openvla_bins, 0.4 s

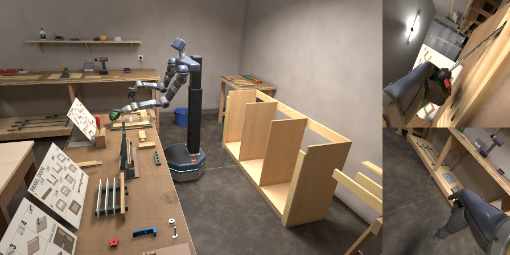R -694 -320 2732, -13 90 42, -74 -37 57, 72, tips 15 -12 123, 15 105 124, 6 43 74, -10 40 66, -21 39 60. L -732 -75 2162, -53 84 -7, 83 54 13, 0, tips 16 -36 119, 21 -48 122, 5 -43 120, -12 -46 120, -31 -55 110. Base. Camera 924, 3 -91 -42

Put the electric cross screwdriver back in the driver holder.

127 128 129 128 128 128 191 128 128 128 128 128 128 128 128 128 128 128 128 128 128 128 137 134 103 128 128 128 0 128 128 128 128 128 128 128 128 128 128 128 128 128 128 128 128 128 127
